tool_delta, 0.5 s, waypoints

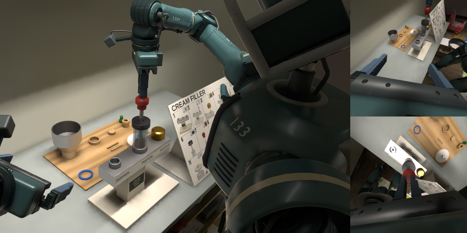R -51 379 741, 0 100 0, -25 0 97, 11. L -206 386 401, 8 56 82, 94 24 -25, 110. Base. Camera 761, 5 52 85, 100 -10 0

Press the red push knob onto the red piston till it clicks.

R499501504500500500489 L500500500 B500500500
